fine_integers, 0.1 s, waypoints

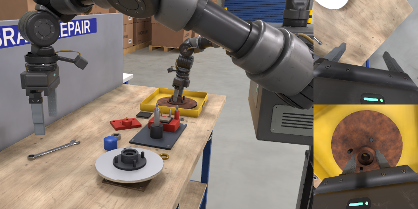R 458 -728 37, 17 -5 -98, -27 -96 0, 54. L 622 308 271, 0 0 -100, -27 96 1, 110. Base. Camera 234 946 544, 19 -93 -31, -98 -21 3
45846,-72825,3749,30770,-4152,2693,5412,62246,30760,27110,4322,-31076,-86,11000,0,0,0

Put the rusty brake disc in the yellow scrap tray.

45649,-72371,4310,30824,-3935,2751,4404,61988,31148,27097,4327,-31107,72,11000,23,0,-2
